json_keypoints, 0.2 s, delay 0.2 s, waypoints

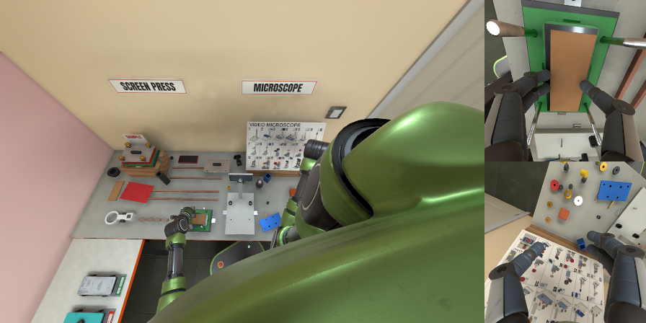R 253 -497 329, 0 0 -100, -3 100 0, 66, tips 0 -42 145, 12 41 147, -12 41 147. L 406 114 48, 5 -3 -100, 86 -50 6, 44, tips 0 31 145, 12 -30 147, -12 -30 147. Base. Camera 91 -34 1021, 46 -25 -85, -49 -87 0
{"right": {"points": [253.2, -497.6, 449.4, 254.9, -540.1, 329.3, 252.0, -454.5, 329.5], "thumb": [0.0, -42.1, 145.3], "index": [11.5, 40.6, 146.6], "middle": [-11.5, 40.6, 146.7]}, "left": {"points": [400.3, 118.5, 168.0, 433.5, 98.3, 50.1, 378.5, 130.4, 46.3], "thumb": [0.0, 30.9, 145.0], "index": [11.5, -29.9, 146.5], "middle": [-11.5, -30.0, 146.5]}, "base": [0.0, 0.0, 0.000]}

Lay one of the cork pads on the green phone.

{"right": {"points": [253.3, -497.2, 450.1, 255.0, -539.7, 330.1, 252.1, -454.0, 330.2], "thumb": [0.0, -42.5, 145.1], "index": [11.5, 41.4, 146.6], "middle": [-11.5, 41.4, 146.7]}, "left": {"points": [400.2, 118.8, 182.0, 438.1, 95.8, 64.4, 373.8, 133.4, 60.0], "thumb": [0.0, 35.6, 144.9], "index": [11.5, -35.8, 146.4], "middle": [-11.5, -35.9, 146.4]}, "base": [-0.1, -0.3, 0.000]}
